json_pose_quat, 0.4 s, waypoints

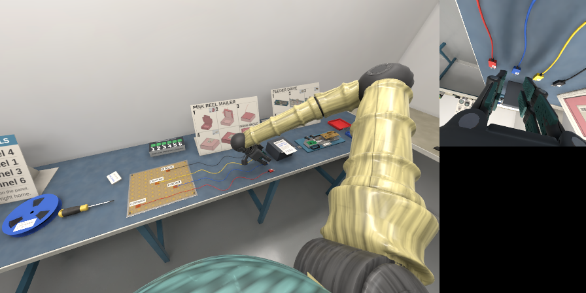R 577 -521 58, -5 -70 -71, 100 -7 0, 35. Base. Head -25 41. Camera 126 -37 680, 68 -32 -66, -43 -90 0
{"arm": {"position": [0.577, -0.521, 0.058], "rotation": [0.262, 0.678, 0.628, -0.279], "gripper": 0.035}, "base": [0.000, 0.000, 0.000], "head": [-0.445, 0.716]}

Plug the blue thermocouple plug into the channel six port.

{"arm": {"position": [0.578, -0.547, 0.032], "rotation": [0.260, 0.681, 0.625, -0.280]}}
